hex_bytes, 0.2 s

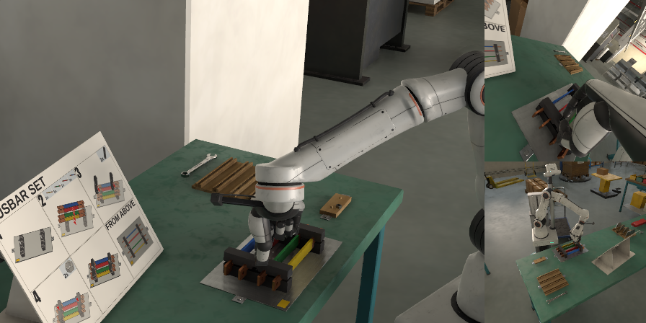R 74 851 1414, -1 100 7, 5 -7 100, 0, tips 24 52 155, 26 79 157, 9 62 92, -14 59 82, -31 59 74. Base. Camera 1772, 2 41 91, 100 -4 0

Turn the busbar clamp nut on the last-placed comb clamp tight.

8037E97FE80A7BAD39FFF80080080080080080080180D7F27F980C7F3800800800800800800
